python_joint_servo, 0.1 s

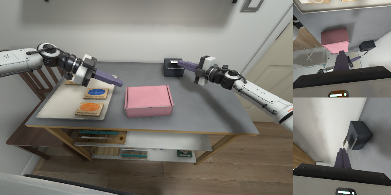R joints 62 32 -71 62 -31 19 14, 737 -85 136, 67 72 -19, -24 -3 -97, 0. L joints 93 65 -107 93 -34 48 101, 516 192 144, 20 -80 -57, 98 22 4, 0. Torso joints 355. Base. Camera 147 12 501, 65 10 -76, 16 -99 0
right.servo_j([1.079, 0.563, -1.246, 1.088, -0.535, 0.328, 0.245])
right.gripper.move(0.000)
left.servo_j([1.630, 1.139, -1.865, 1.625, -0.589, 0.843, 1.757])
left.gripper.move(0.000)
torso.move(0.355)
base.move(0.000, 0.000, 0.000)

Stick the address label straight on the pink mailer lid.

right.servo_j([1.132, 0.685, -1.361, 1.340, -0.550, 0.180, 0.362])
left.servo_j([1.631, 1.139, -1.865, 1.626, -0.590, 0.843, 1.758])
